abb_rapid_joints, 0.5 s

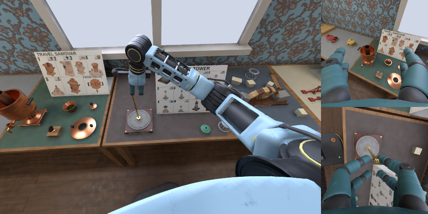R joints 60 16 -51 85 53 -99 59, 549 -39 287, 18 17 -97, 98 -15 16, 11, tips 19 -15 130, 19 13 130, -19 13 129, -19 -14 129. L joints -10 52 51 127 56 -74 102, 470 501 509, 91 16 -38, 17 -98 0, 112, tips 19 66 131, 19 -66 131, -19 -66 131, -19 66 131. Torso joints 791. Base. Head -18 54. Camera 123 -21 721, 56 -18 -81, -31 -95 0
T_ROB_R: MoveAbsJ [59.6,15.7,-51.3,85.3,52.9,-98.7,59.2], vmax, fine, tool0;
T_ROB_R: g_MoveTo 11.5;
T_ROB_R: Set_thumb [18.6,-14.9,129.6];
T_ROB_R: Set_index [18.6,12.8,129.5];
T_ROB_R: Set_middle [-18.6,13.1,129.4];
T_ROB_R: Set_ring [-18.6,-13.8,129.4];
T_ROB_L: MoveAbsJ [-9.6,51.6,51.0,127.1,55.7,-73.6,101.9], vmax, fine, tool0;
T_ROB_L: g_MoveTo 111.7;
T_ROB_L: Set_thumb [18.6,66.1,131.1];
T_ROB_L: Set_index [18.6,-66.0,131.1];
T_ROB_L: Set_middle [-18.6,-66.0,131.1];
T_ROB_L: Set_ring [-18.6,66.1,131.0];
Set_torso [791.0];
Set_base [0.0,0.0,0.0];
Set_head [-18.0,54.0];

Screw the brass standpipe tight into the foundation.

T_ROB_R: MoveAbsJ [72.1,6.3,-58.7,62.8,59.5,-105.2,18.4], vmax, fine, tool0;
T_ROB_R: g_MoveTo 17.4;
T_ROB_R: Set_thumb [18.6,-16.8,130.9];
T_ROB_R: Set_index [18.6,17.5,131.3];
T_ROB_R: Set_middle [-18.6,16.2,131.3];
T_ROB_R: Set_ring [-18.6,-16.3,131.3];
T_ROB_L: MoveAbsJ [-9.6,51.6,51.1,127.2,55.8,-73.6,101.9], vmax, fine, tool0;
T_ROB_L: Set_index [18.6,-66.2,131.0];
T_ROB_L: Set_middle [-18.6,-66.2,131.0];
T_ROB_L: Set_ring [-18.6,66.2,131.0];
Set_head [-18.1,53.9];
